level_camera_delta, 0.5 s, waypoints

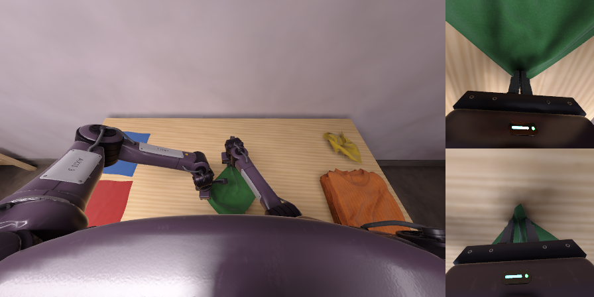R 50 780 368, 0 100 0, 100 0 8, 23. L -78 769 212, 0 100 1, 0 1 -100, 3. Base. Head 0 58. Camera 1593, 0 85 53, 100 0 0

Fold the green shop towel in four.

R501502496500500500483 L500500500500500500503 B500500500
